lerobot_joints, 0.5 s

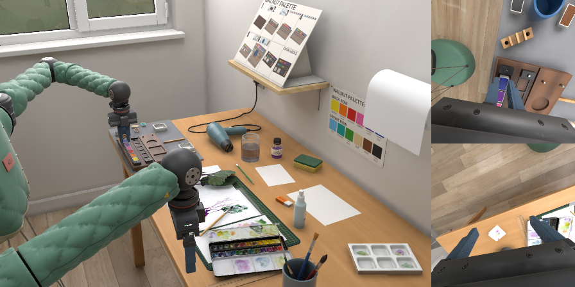R joints 97 85 -81 110 96 -104 25, 608 -608 191, 0 0 -100, 0 100 0, 110. L joints 90 78 -90 136 90 -90 -23, 523 358 48, 0 0 -100, 99 15 0, 18. Torso joints 460. Base. Camera 483 -1450 857, 21 88 -43, 97 -24 -2
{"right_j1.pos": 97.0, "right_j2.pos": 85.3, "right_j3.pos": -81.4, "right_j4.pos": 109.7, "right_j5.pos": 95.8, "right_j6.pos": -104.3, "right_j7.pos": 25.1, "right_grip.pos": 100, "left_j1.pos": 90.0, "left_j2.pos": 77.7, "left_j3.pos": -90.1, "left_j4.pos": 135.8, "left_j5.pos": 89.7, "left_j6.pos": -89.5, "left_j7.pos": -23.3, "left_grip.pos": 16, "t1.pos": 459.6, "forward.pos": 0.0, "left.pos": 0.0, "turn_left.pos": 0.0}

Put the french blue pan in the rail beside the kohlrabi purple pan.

{"right_j1.pos": 97.0, "right_j2.pos": 85.3, "right_j3.pos": -81.4, "right_j4.pos": 109.6, "right_j5.pos": 95.8, "right_j6.pos": -104.3, "right_j7.pos": 25.2, "right_grip.pos": 100, "left_j1.pos": 89.6, "left_j2.pos": 77.6, "left_j3.pos": -90.4, "left_j4.pos": 135.6, "left_j5.pos": 89.1, "left_j6.pos": -89.3, "left_j7.pos": -23.4, "left_grip.pos": 30, "t1.pos": 459.3, "forward.pos": 0.0, "left.pos": 0.0, "turn_left.pos": 0.0}
